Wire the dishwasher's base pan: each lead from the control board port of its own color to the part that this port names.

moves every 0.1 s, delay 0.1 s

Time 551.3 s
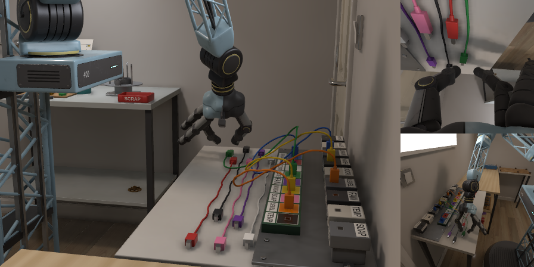C513 R520586609508586550401500515028t500473676i530623659m500525678r470624657e477437512

hold
hold
hold
hold
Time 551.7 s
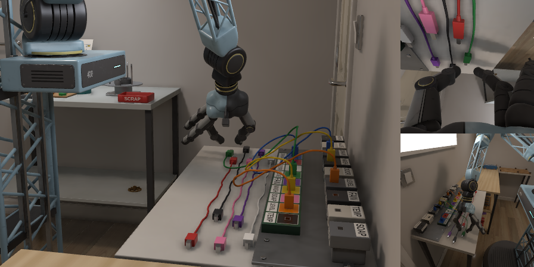C513 R521586609508586550401501515028t500473676i530623659m500525678r470624657e478436512

hold
R499503498501503500500
R498506496501507500500
R497509494502509499500
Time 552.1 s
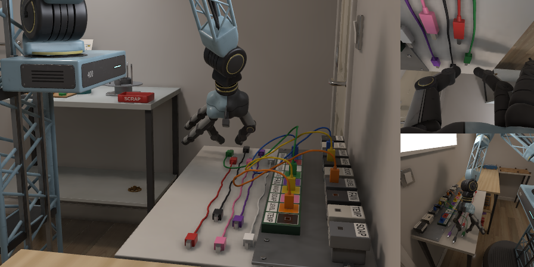C513 R521586609509586550401501517028t500473676i530623659m500525678r470624657e478436512

R498511494502510499500
R498512495
R499511497500503500500
R500510499
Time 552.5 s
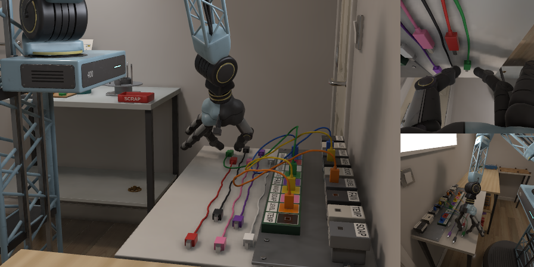C513 R521590607516585551404501528028t500473676i530623659m500525678r470624657e481434517

R500507500500500500500
R500505500
R500503500
hold
